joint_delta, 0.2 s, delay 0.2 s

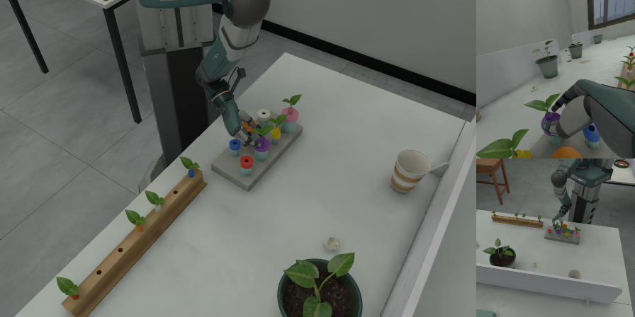R joints -18 95 122 -99 67, 387 148 110, 39 71 -58, 88 -48 -1, 14, tips 15 27 124, 15 67 125, 7 45 71. Torso joints 858. Base. Camera 1124 -114 938, -62 17 -76, 26 97 0

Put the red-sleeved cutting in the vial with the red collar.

R588498555449499501t500499500i500501500m500500501 B500500500
